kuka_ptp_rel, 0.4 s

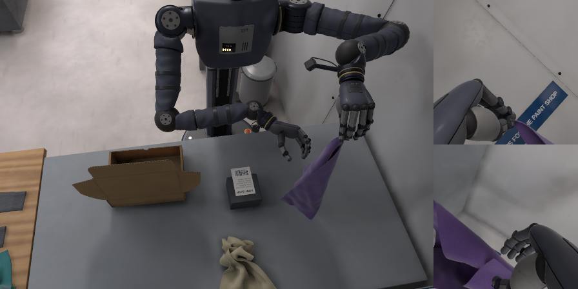R joints 54 12 -84 106 -23 -50 -9, 537 151 248, 99 7 -9, -7 100 0, 36, tips 15 21 125, 21 73 125, 4 73 125, -13 73 121, -27 75 109. L joints 104 54 -78 112 45 -56 50, 630 179 530, 67 -6 -74, -70 28 -66, 0, tips 15 -44 124, 22 -51 126, 6 -44 124, -13 -46 122, -28 -49 109. Torso joints 798. Base. Camera 986 -212 1196, -49 9 -87, 14 99 3

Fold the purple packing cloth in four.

R: PTP_REL {A1 -0.51, A2 -6.29, A3 1.55, A4 -6.20, A5 -0.63, A6 -6.21, A7 -0.52}
R: GRIP(36.7)
L: PTP_REL {A1 0.01, A2 -0.07, A3 -0.01, A4 -0.01, A5 -0.03, A6 -0.05, A7 0.03}
